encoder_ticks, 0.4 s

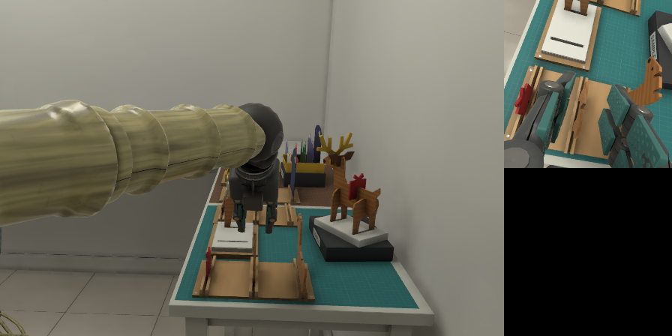R joints 100 32 82 105 114 52 -29, 689 121 131, -6 60 -80, 100 10 0, 38. Torso joints 534. Camera 803 -642 428, -15 95 -25, 99 17 3
3185,2406,2984,3245,3351,2641,1715,38,534

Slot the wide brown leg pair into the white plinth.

3166,2409,2990,3234,3364,2654,1662,38,534
